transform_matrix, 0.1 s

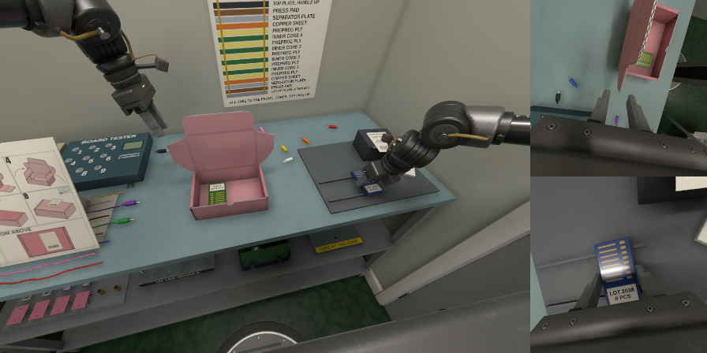R 512 -435 31, 34 2 -94, 6 -100 0, 58. L 631 182 233, -6 -21 -98, -100 0 6, 30. Base. Head -10 47. Camera 128 -14 538, 67 -12 -73, -17 -98 0
right matrix: 0.939 0.060 0.337 0.512 0.056 -0.998 0.023 -0.435 0.338 -0.002 -0.941 0.031; gripper: 0.058
left matrix: 0.016 -0.998 -0.056 0.631 -0.977 -0.004 -0.212 0.182 0.212 0.058 -0.976 0.233; gripper: 0.030
base: 0.000 0.000 0.000
head: -0.175 0.820

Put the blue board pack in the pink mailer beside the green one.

right matrix: 0.939 0.061 0.339 0.512 0.057 -0.998 0.023 -0.435 0.340 -0.002 -0.941 0.058; gripper: 0.054
